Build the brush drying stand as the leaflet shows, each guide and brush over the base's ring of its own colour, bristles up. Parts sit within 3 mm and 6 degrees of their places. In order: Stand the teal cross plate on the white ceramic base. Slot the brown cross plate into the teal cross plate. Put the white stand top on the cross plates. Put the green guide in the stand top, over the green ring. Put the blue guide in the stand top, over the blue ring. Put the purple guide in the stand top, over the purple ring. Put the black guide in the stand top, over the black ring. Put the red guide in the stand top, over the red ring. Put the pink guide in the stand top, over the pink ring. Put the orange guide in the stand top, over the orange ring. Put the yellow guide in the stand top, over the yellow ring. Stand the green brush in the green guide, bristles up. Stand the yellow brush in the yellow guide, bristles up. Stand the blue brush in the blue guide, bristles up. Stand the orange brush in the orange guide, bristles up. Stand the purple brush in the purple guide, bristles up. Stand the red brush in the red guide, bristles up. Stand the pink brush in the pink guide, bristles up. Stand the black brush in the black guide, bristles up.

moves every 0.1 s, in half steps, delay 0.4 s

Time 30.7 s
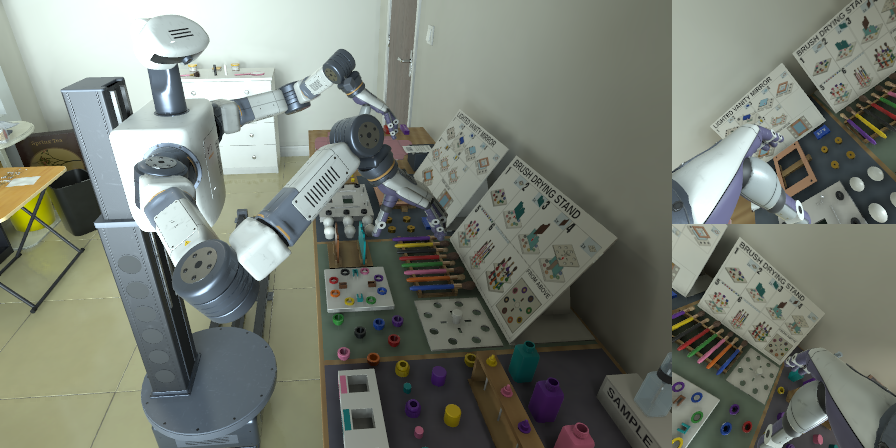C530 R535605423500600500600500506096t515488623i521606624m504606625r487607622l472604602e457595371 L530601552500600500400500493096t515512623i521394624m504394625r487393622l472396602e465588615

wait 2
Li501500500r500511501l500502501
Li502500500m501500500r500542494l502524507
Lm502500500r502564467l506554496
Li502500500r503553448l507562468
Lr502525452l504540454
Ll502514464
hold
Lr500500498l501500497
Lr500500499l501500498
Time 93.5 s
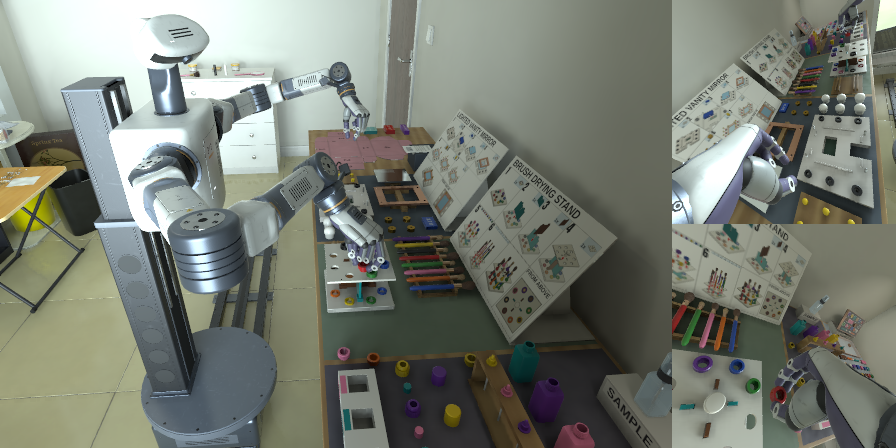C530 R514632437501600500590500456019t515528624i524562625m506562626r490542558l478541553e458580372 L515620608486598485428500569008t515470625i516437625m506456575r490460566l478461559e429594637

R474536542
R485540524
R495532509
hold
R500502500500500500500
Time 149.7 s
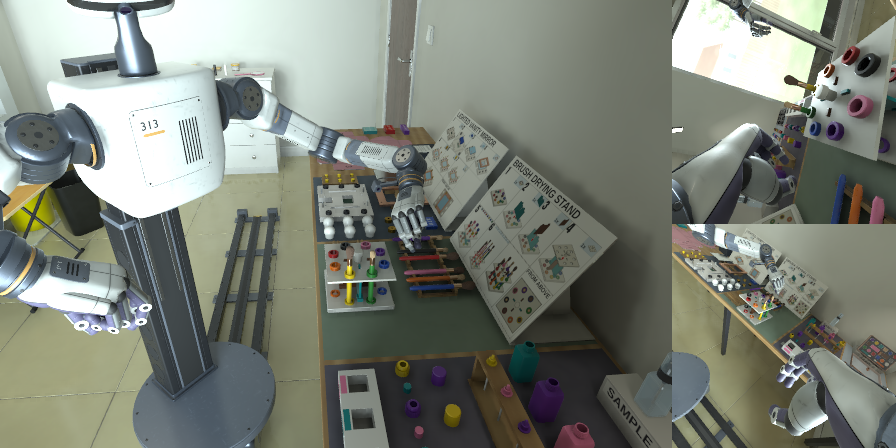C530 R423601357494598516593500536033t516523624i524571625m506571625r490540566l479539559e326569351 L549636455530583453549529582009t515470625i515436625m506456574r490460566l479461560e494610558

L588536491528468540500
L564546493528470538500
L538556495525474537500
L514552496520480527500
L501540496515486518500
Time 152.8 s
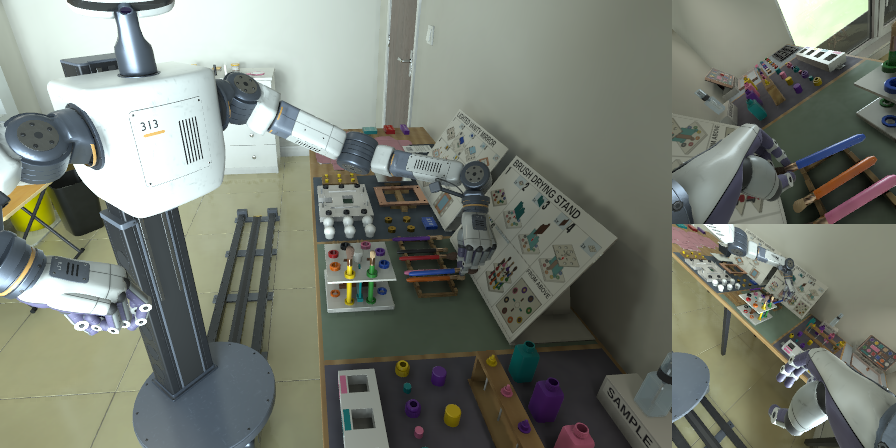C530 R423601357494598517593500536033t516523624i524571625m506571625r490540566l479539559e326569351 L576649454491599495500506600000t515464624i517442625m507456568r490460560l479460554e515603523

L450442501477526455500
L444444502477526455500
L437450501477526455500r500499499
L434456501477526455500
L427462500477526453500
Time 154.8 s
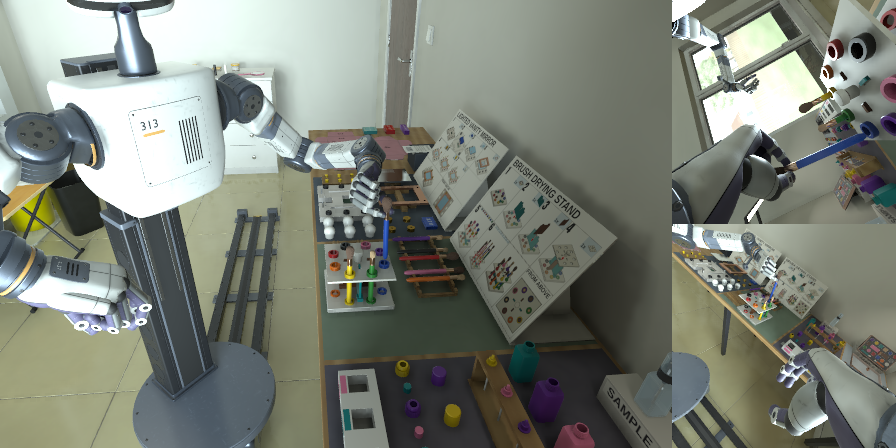C530 R423601357494598516593500536033t516523624i524571625m506571625r490540566l479539559e325569351 L528610452557522421581502559000t515464624i517442625m507455562r490458556l478459551e473620565

L504512497495500507500
L502514500
L500510500
hold
hold
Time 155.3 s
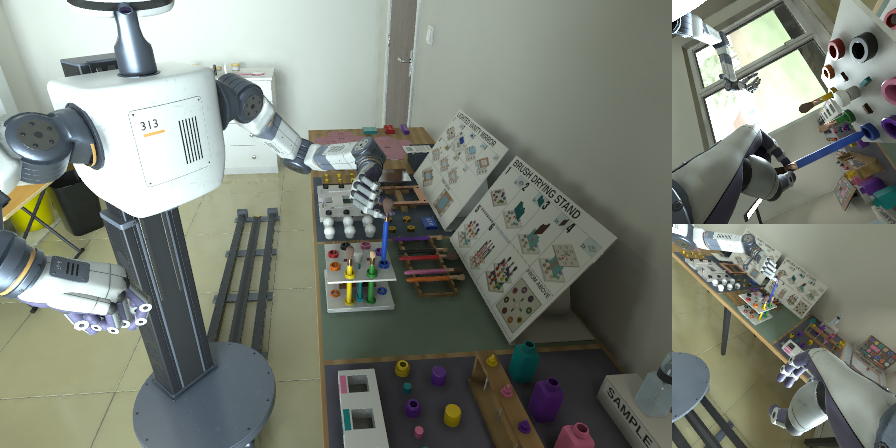C530 R423601357494598516593500536033t516523624i524571625m506571625r490540566l479539559e326569351 L528611452556522420581505559000t516464624i517442625m507455562r490457556l478459551e473621564

hold
L500510500501500496500
L500522500503500493500
L498538500
L500550500e481514495
L500558500
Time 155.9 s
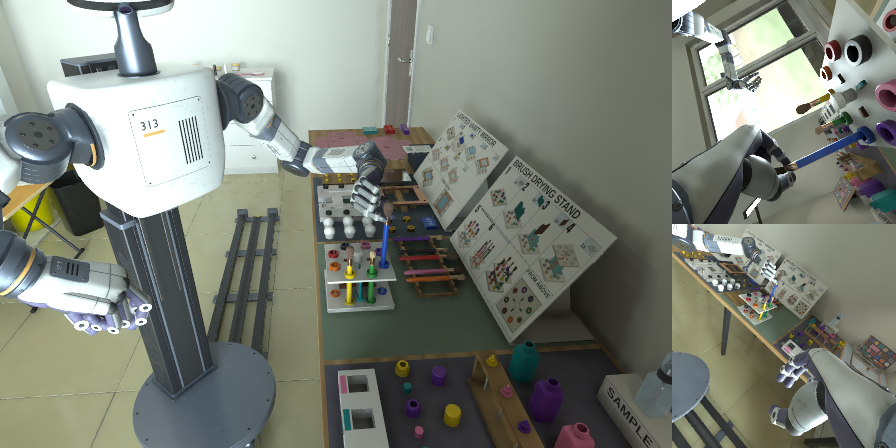C530 R423601357494598516593500536033t516523624i524571625m506571625r490540566l479539559e326569351 L528613451556522420581507558000t516464624i517442625m507455562r490457556l478459551e472623563

L500562500
L500552500
L500540500
L498528502
L498522500
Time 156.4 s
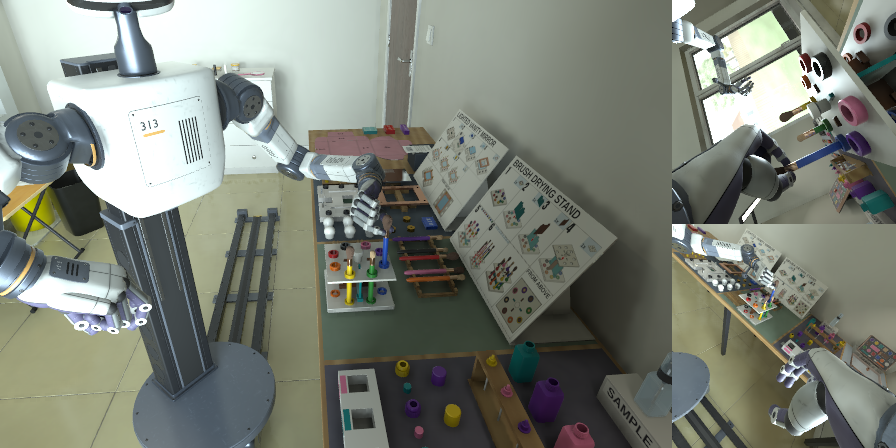C530 R423601357494598516593500536033t516523624i524571625m506571625r490540566l479539559e325569351 L528623451557521420581504559000t516464624i517442625m507455562r490457556l478459551e468626561

L500512500
hold
hold
L500500500t501493498i500507497
L500502500t500498499i500503499
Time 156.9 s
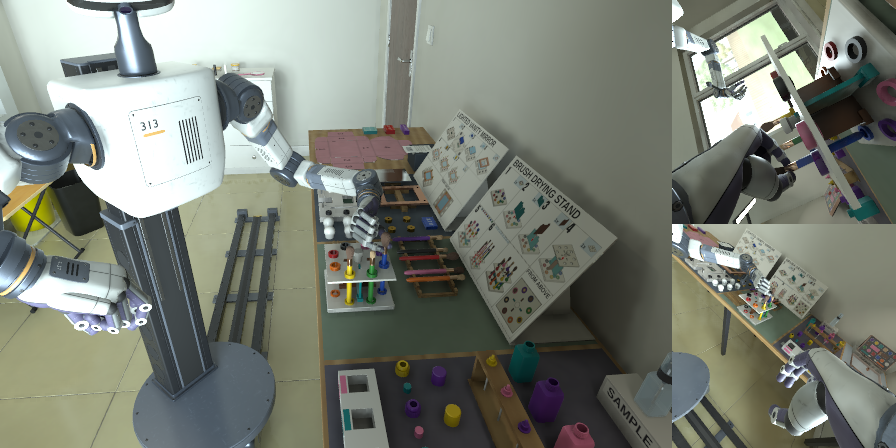C530 R423601357494598516593500536033t516523624i524571625m506571625r490540566l479539559e326569351 L528634452557521420581504559000t516464624i517442625m507455562r490457556l478459551e463630559

Lt500501500i500499500
Lt500503500i500497500
L498500502t500503500i500496500
L495498509
L483492525t500502500m500500502r500501502l500501501
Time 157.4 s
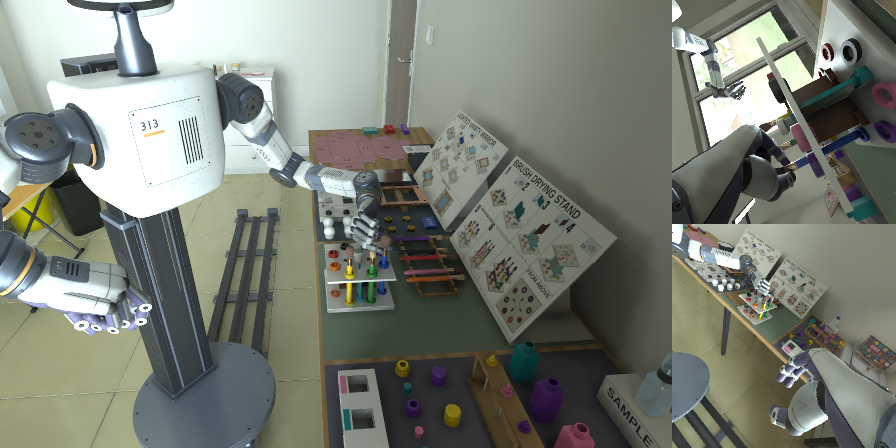C530 R423601357494598516593500536033t516523624i524571625m506571625r490540566l479539559e326569351 L528634452557521420581504559001t515465624i516441625m507455562r490457556l478459551e463630559

L477486540500500502500t500502500m500503504r500500504l500502505e473480536
L498480543508492515500i499499500m500501505r500501505
L529474536516484530500m500501508r500501503
L560476526520478542500r500503504
L577484515523476547500r500502503l501500502
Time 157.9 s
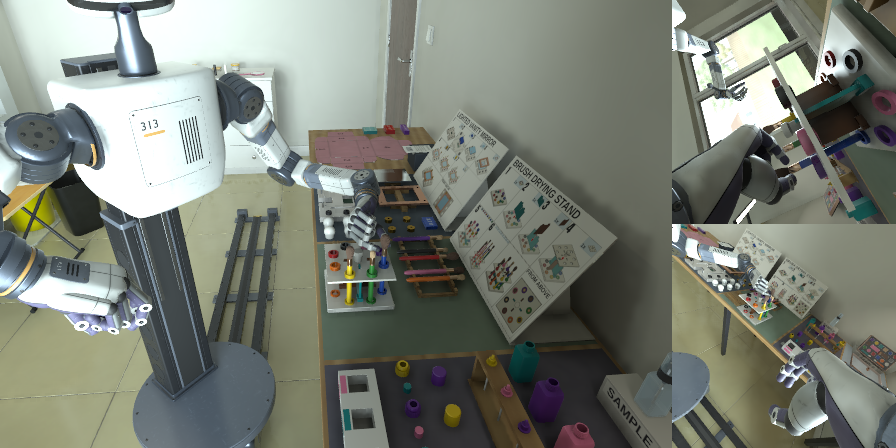C530 R423601357494598517593500536033t516523624i524571625m506571625r490540566l479539559e325569351 L526633455557521420581504559007t515468624i516437625m507455563r490457557l478459551e461629560

L584492508525474549500m499500502r500502503
L581502502525474549500m499500502r500500502e599424502
L581512501523472549500r500500502l500500502
L579522499523474549500m500500502
R500500500 L580528497525474549500l500500502
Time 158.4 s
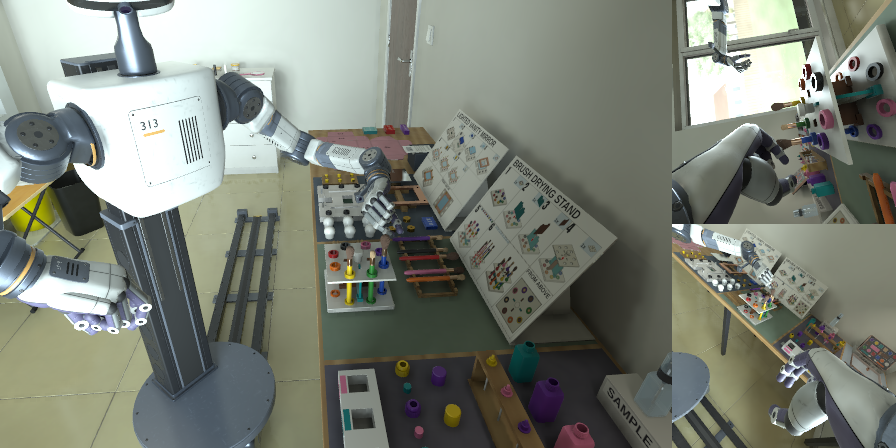C530 R423601357494598516593500536033t516523624i524571625m506571625r490540566l479539559e325569351 L538629463557551435567517572008t515469624i515436625m507457572r490460563l478461557e472616570

L582534496525472549500
L584538494525472549500
L582540492523474549500
L579540491525474549500
L574544491525474549500
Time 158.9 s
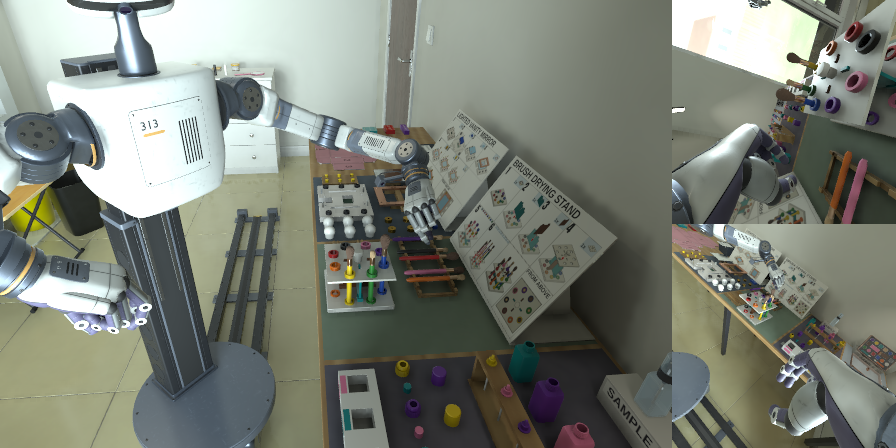C530 R423601357494598516593500536033t516523624i524571625m506571625r490540566l479539559e326569351 L558636464538585463538523590008t515469624i515436625m506457574r490460566l479461559e495602563

L555550492525474547500
L531556493522476541500
L510550497517482532500
L500538498513488522500
L498520500508494511500
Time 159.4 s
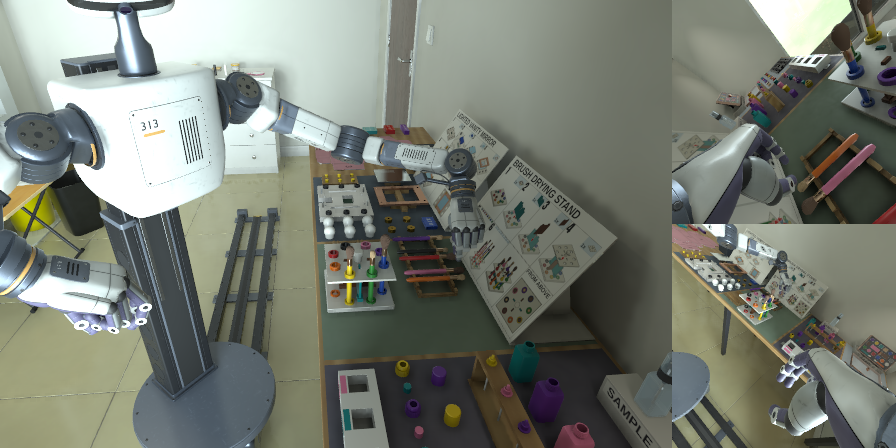C530 R423601357494598516593500536033t516523624i524571625m506571625r490540566l479539559e325569351 L577648463500599488507512599008t515469624i515436625m506457574r490460566l479461560e511603537

hold
hold
hold
L500514498
L498526498
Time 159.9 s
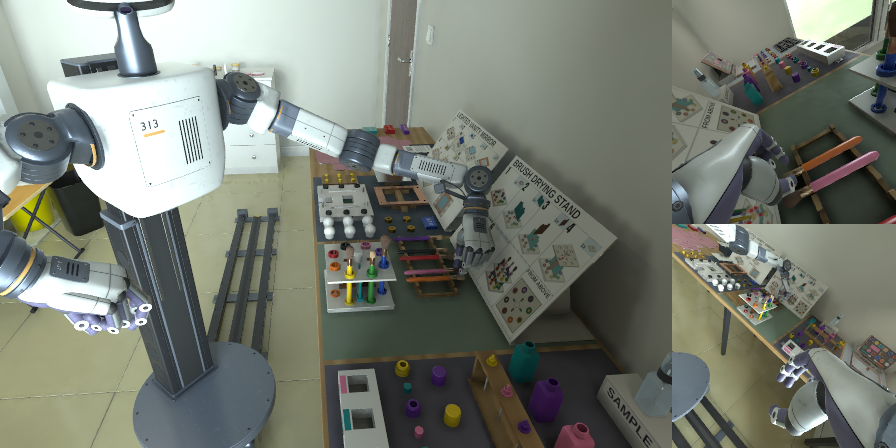C530 R423601357494598516593500536033t516523624i524571625m506571625r490540566l479539559e325569351 L578658463479598499494500600008t515469624i515436625m506457574r490460566l479461560e517601519

L496530499
L496524501t500496500i501504500
L496516499
L496506499i500505500
Lt500497500i500505500
Lt500497500i500505500
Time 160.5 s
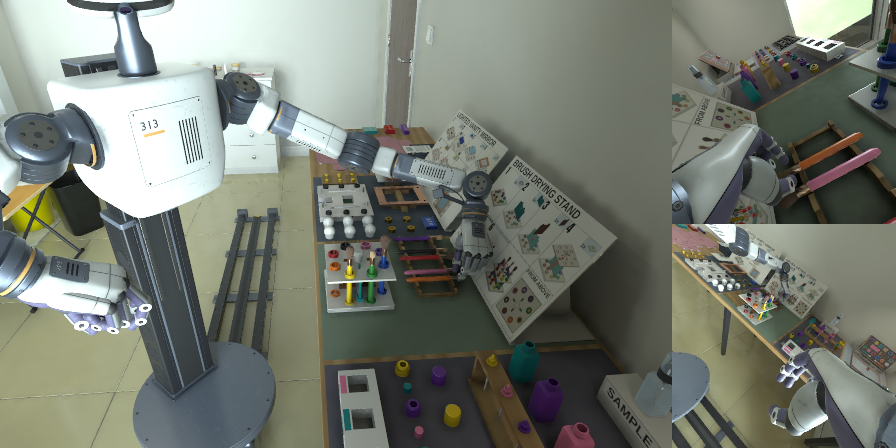C530 R423601357494598516593500536033t516523624i524571625m506571625r490540566l479539559e325569351 L578662462479598499494500600008t515469624i515436625m506457574r490460566l479461560e516602518

Lt499500500i500501500
Lt500496498i501505498m500500499r500499499l500500499
Lt501491497i502509496m500500497r500500497l500500497
L500486500t501490497l501500497
L498462500m500500497r500500497
